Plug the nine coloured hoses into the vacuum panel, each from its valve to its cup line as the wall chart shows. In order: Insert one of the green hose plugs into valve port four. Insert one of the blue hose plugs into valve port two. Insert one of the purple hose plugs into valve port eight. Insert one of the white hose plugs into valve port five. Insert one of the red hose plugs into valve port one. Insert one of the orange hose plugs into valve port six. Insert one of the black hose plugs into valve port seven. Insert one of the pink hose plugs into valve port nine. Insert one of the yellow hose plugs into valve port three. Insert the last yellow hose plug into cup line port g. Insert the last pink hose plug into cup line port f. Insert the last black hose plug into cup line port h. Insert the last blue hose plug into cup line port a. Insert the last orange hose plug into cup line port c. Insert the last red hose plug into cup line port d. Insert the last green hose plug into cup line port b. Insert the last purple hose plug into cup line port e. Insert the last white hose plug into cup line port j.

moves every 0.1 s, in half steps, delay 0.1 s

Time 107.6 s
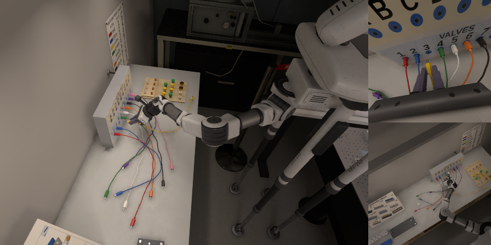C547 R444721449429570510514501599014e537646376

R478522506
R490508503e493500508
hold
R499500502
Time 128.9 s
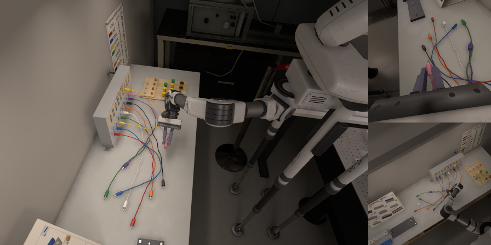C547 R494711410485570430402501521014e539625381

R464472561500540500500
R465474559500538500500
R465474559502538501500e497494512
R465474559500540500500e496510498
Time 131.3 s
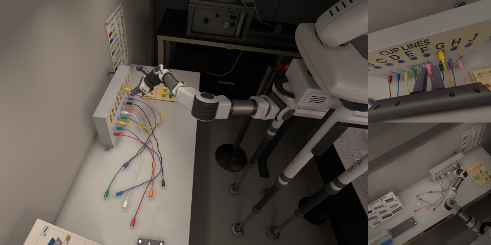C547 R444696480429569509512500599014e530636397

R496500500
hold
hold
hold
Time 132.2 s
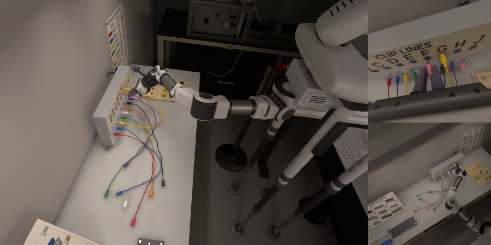C547 R440697480429570508512500599014e529638400

R482500501
R480500502
R475500503
R475500503
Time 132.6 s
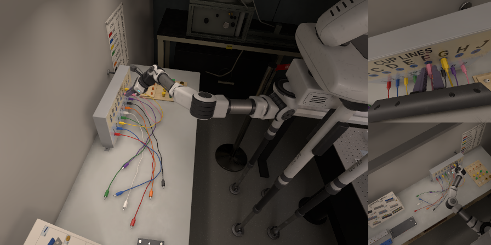C547 R438697480429570508512500599014e528638401

R476502501
R480502501
hold
hold
R494502500
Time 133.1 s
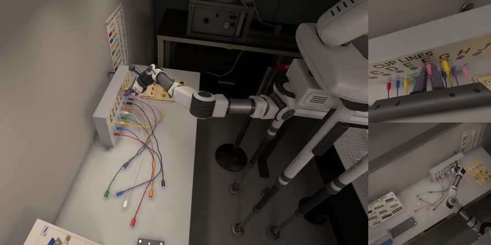C547 R436697480430571508512500599014e528639403

R500502500
R503502499
hold
hold
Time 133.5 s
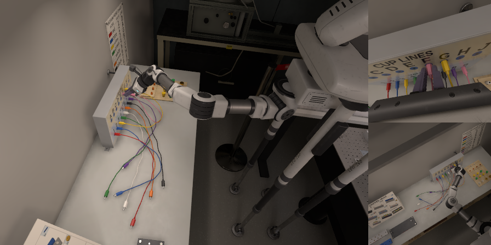C547 R436698480428569508512500599014e528639402

R503500499501500498510
hold
hold
hold
hold
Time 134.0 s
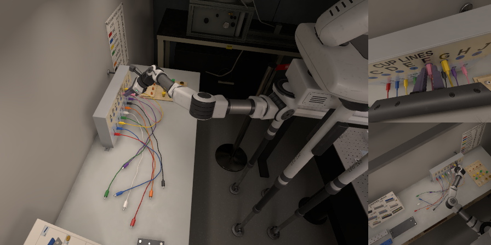C547 R436698480429570509512500599018e528639402

hold
R500496500
R513480495e504480491
R530464484500498500504e510466476
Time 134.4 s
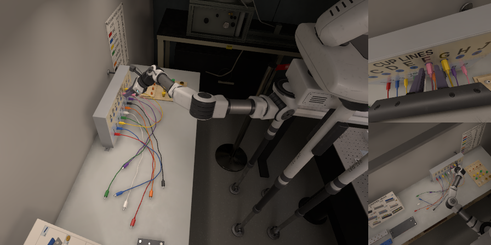C547 R437697480429570509512500599024e528639401

R549464460500488500500e517460457
R557480435500478500500
R553500418500470500500
R546518413500464500500
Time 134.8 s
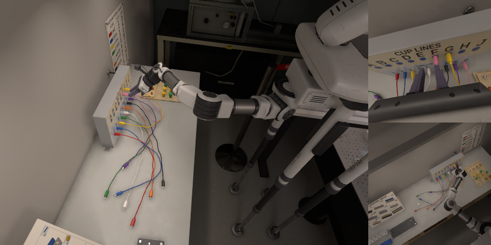C547 R446691473428570503504500600024e532632393

R540526417498460499500
R536526422498460499500
R534524428501460498500
R533524429501460498500e505502487
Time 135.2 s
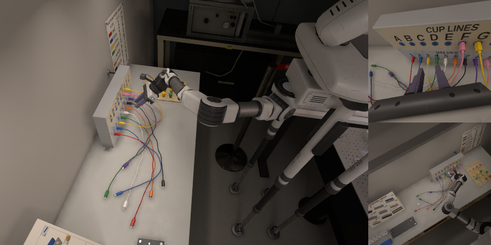C547 R454695456430570484478500598028e534631386

R532522433500460500500e504502491
R531520435498462499500e503504493
R530520437498462499500e502510490
R530520437500460500500e502512490
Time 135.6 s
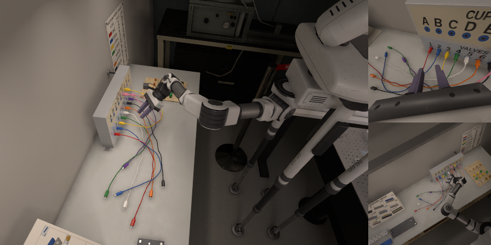C547 R461700441437570466452500588028e535632383

R530522437500460500500e502512490
R530522437500462500500
R528520438500462500500
R530520439501462498500
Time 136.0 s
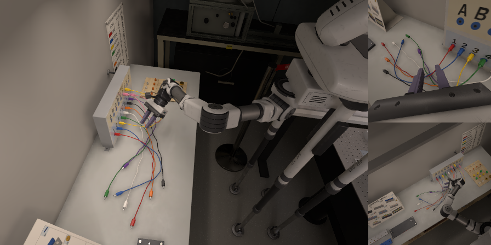C547 R468704427450570449428499569028e536635380

R530520437499460497500
R530520437498460499500
R529520434500462500500e509504482
R532520433500462500500e510488487
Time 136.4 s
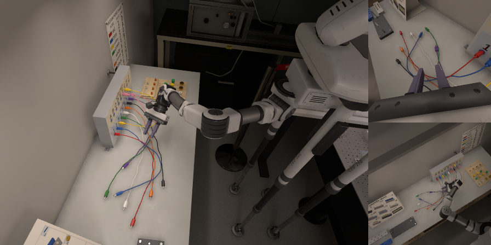C547 R474709414467570437411500546028e538638376

R533520431500462500500e511490485
R533520429500462500500
R536524424500462500500
R537526420500462500500e519504469
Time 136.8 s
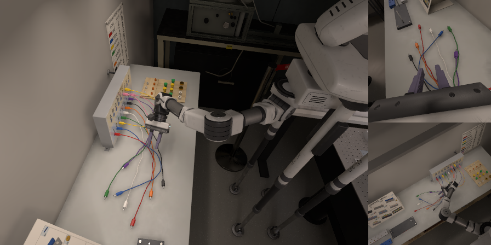C547 R480712401483571431403500524028e540637373

R540528413500462500500e520490472
R542528409500464500500
R542536409500474500500
R538542418501486498500
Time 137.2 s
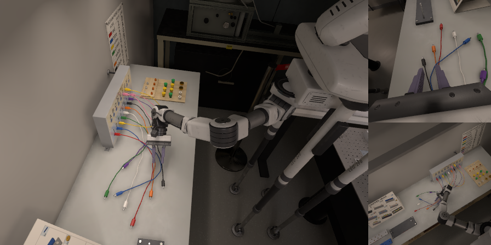C547 R488718383502571429400499497028e544637367

R528544442
R517542470
R507528488
hold
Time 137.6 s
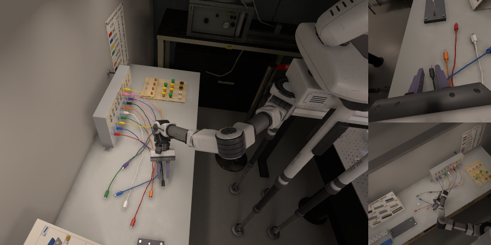C547 R494727370507571430400500491028e549641360

hold
hold
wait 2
R499512502
R497524503500502500500
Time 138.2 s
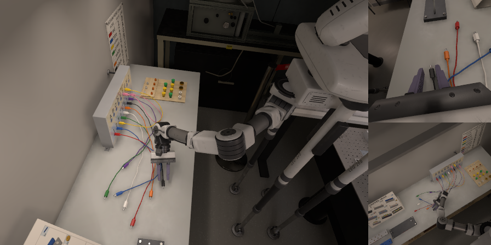C547 R494728370507571430400500491028e549642359

R497534503
R499536502
R500530500
R500518500
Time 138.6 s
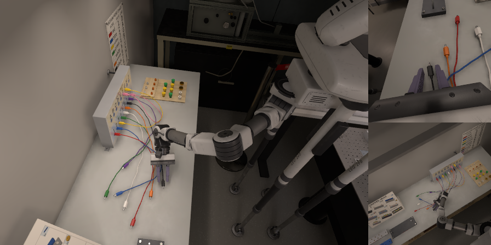C547 R494734370506571430400500492028e548646361

R500508500
hold
hold
R500500500499500502471
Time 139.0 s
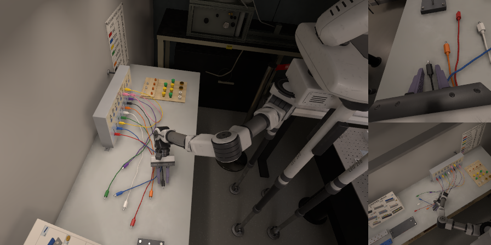C547 R494737370506571430400500492028e548647361

hold
R500500500500500500500
hold
hold
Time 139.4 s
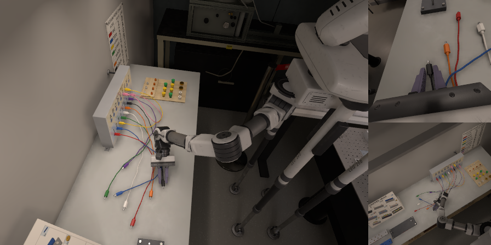C547 R494737370506571430400500491015e548647361

hold
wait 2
R499476508
R495450522500502500500
R487436549500508500500
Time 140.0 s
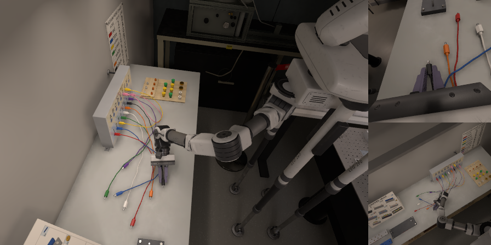C547 R494734372506571429400500492014e548646361

R479438571500516500500
R471450592500526500500
R470460600498534499500
R469466602498538499500
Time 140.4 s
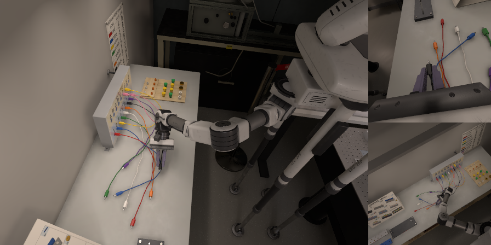C547 R488721390493571429400500509014e543638369

R471468598500538500500
R470470594500538500500
R472472588500540500500
R474472584500540500500
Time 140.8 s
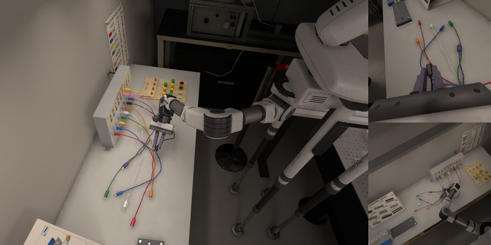C547 R483716407476570433406500533014e539635376

R475474583500540500500
R475474583500540500500
R475474581500538500500
R476476579500538500500
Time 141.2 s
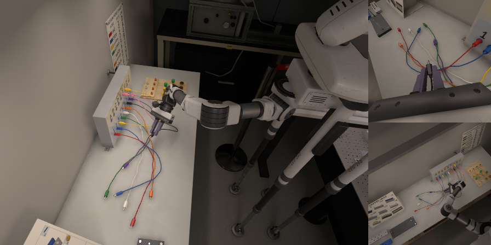C547 R477709427457570443421500561014e535630384

R476476579500540500500
R474474578502540501500
R474474578502540501500
R476476579500540500500
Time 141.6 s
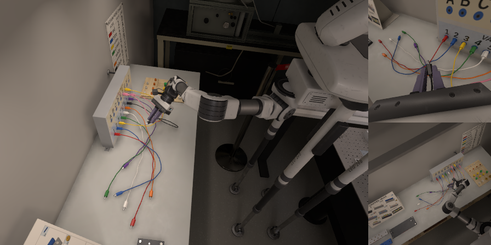C547 R473705441444570456438500579014e534628388

R475474581500540500500
R475472583500538500500
R473472582500538500500
R472472588500540500500e496488526
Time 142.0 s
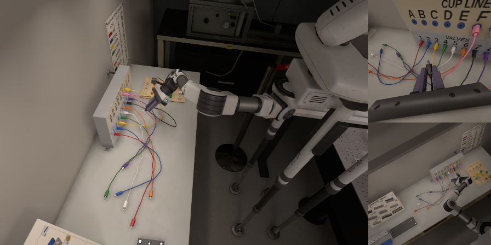C547 R468699458434570473463501593014e533625393

R471472592502540501500e495490528
R471470598502540501500
R467468601500538500500
R464470604500536500500
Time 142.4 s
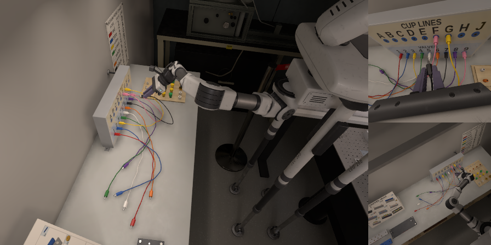C547 R462693478429570493491500600014e532624399

R460478603502532501500
R452506584502522501500
R447534560
R450546531
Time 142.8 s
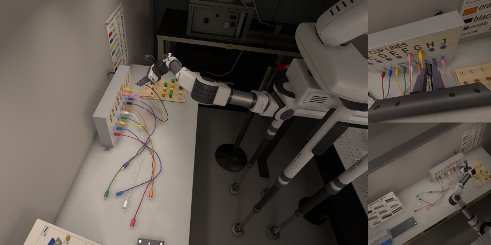C547 R453691497429570507510500600014e529627410

R461538512
R476520501
R487506499
hold
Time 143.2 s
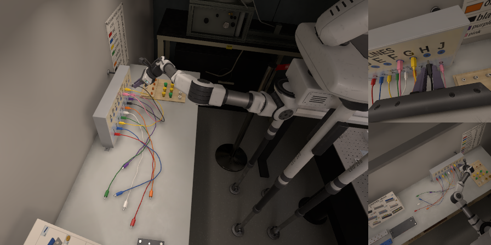C547 R446697500429570507510500600014e527635417

hold
hold
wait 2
R492500499500502500500
R485500500498504499500
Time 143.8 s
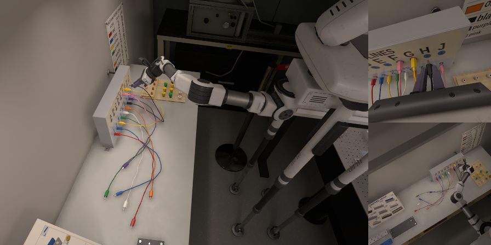C547 R445697500429570507510500600014e527635417

R482500501
R482500501
R480500501
R480500502
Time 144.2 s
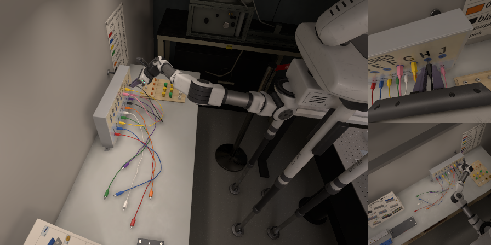C547 R442697500429570508511501599014e527636418

R477500504502500501500
R475502503
R478500502
R480502502
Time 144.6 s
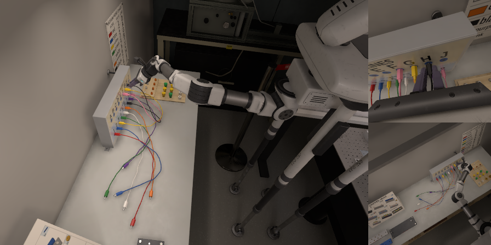C547 R439697500430571508511500599014e527637420

hold
hold
R494500500
R503500499e502488496
R504500500e502490496
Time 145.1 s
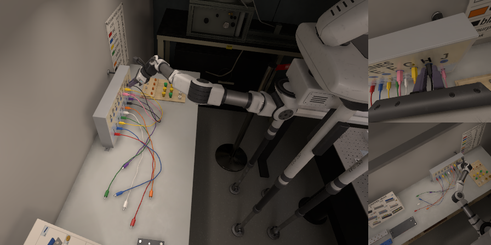C547 R439697500430571508511500599014e527636420

hold
hold
hold
R503500499500500500510
hold
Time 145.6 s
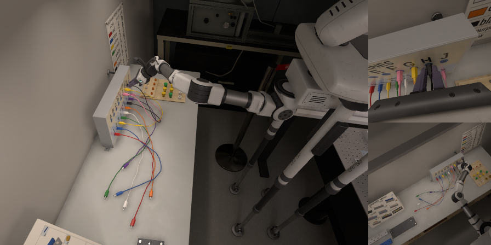C547 R439697500429570508512500599014e527636420

hold
hold
R502496501
R513478499
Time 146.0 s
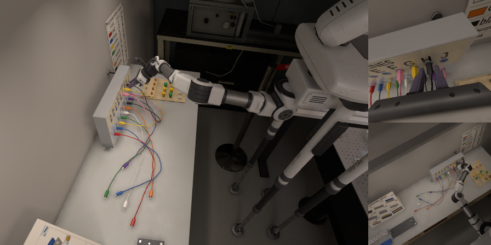C547 R439697500429570508512500599024e527636420

R527456492500500500504
R536442470498496499500
R538444444499494497500
R527470418501492498500
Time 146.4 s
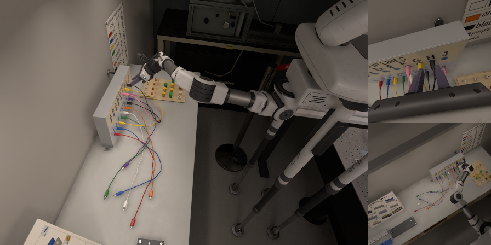C547 R445688496429570507510500599028e528630415

R514502398500490500500
R502524389500488500500
R498528389500486500500e518496430
R498530389501484498500e520496437
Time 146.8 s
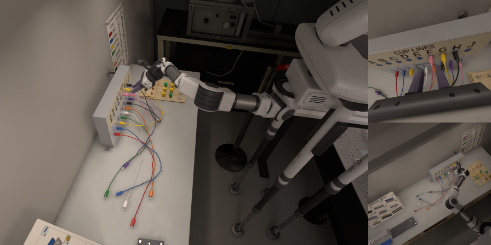C547 R447689475429570502503500600028e532625399

R500530390498484499500e521500439
R499532392498484499500e522504440
R499532392500484500500e524504443
R497532391500484500500
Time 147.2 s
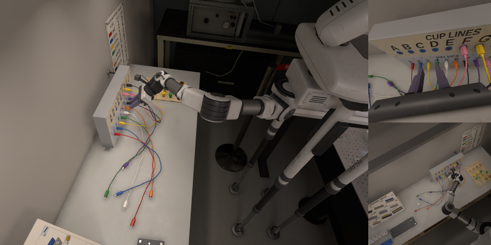C547 R447695453429570494491500600028e536625386

R497532391501484498500
R497532391501482498500
R500532390500482500500
R500530390500482500500e526508457
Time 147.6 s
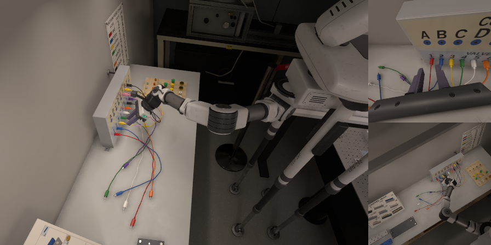C547 R447702430431571486479500598028e541628375

R500530390500484500500e524506462
R497530391498484499500
R499530392498484499500
R499530392500484500500
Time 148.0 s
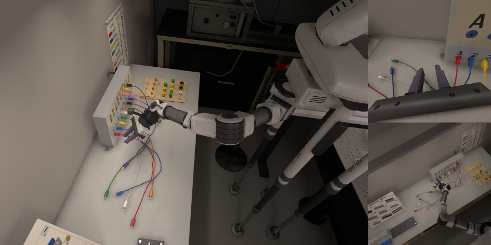C547 R446708407433571477468500595028e547630366

R499532392500486500500e528516464
R497530391500488500500e526516468
R499528392500488500500e526516469
R499530392500488500500e525518471
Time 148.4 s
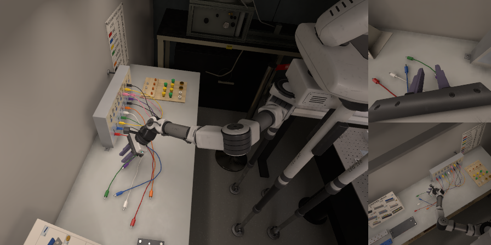C547 R446714384436571471459500591028e552633358

R500532394500490500500e521518476
R500538400
R500540411
R500544437
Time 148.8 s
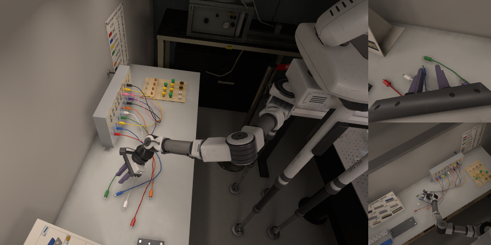C547 R446721363437571467454500589028e557638353

R500540463
R499528487
R500512496
R500502500
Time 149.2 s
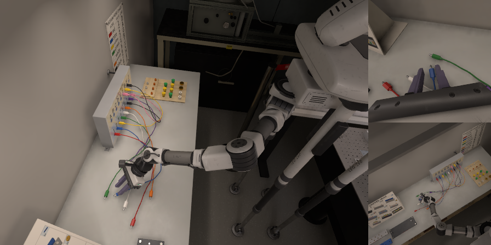C547 R445728356437571467454500589028e558644351

hold
hold
R501512503500498500500
R500524504500496500500
R500534504
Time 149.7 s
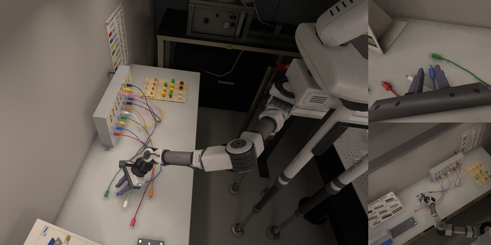C547 R446730356438571467453500588028e558645351

R501536503
R500530500e495518502
R500518500e494508504
R500508500
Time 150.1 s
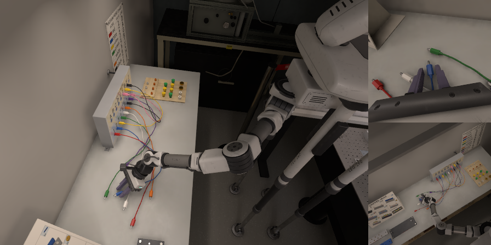C547 R445737357438571466452500588028e556650352

hold
hold
R500500500500500500471
hold
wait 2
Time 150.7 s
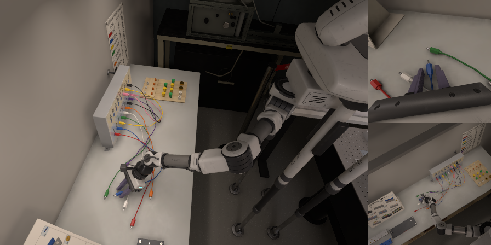C547 R446737357438571466452500588028e556650352

hold
hold
hold
hold
R502474505
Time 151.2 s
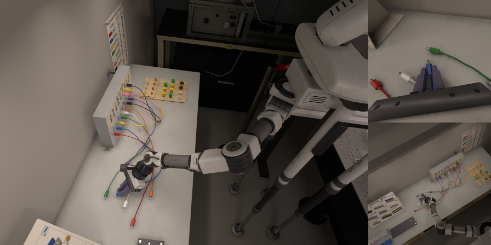C547 R446737357438571466452500588014e556650352

R504448517500502500500
R507430542500508500500
R505430567500516500500e504446502
R503436588500520500500e499446508
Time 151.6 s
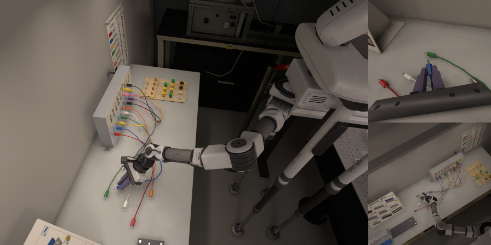C547 R447727363437571469456500590014e558644351

R500444600500524500500e495452513
R500450606500528500500e491460516
R500452606500530500500e491462518
R502452607500530500500e491466518
